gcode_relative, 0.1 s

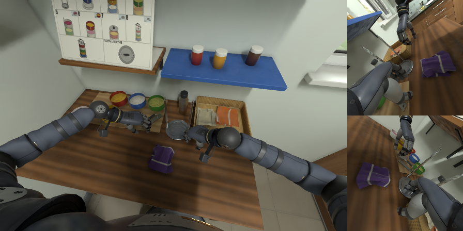R 422 -37 112, 4 5 -100, 59 80 6, 42, tips 15 18 125, 21 75 126, 4 75 125, -12 76 122, -28 78 109. L 458 218 113, 6 -17 -98, -29 94 -18, 40, tips 15 -20 125, 21 -75 125, 4 -75 125, -13 -75 122, -28 -77 109. Base. Head 8 52. Camera 125 11 698, 61 9 -79, 14 -99 0

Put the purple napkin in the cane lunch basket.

T1 G91 G1 X-6.5 Y7.7 Z-1.9 A-0.7 B0.2 C2.6 S42.1
T2 G91 G1 X0.0 Y0.0 Z0.0 A0.0 B0.0 C0.0 S40.3
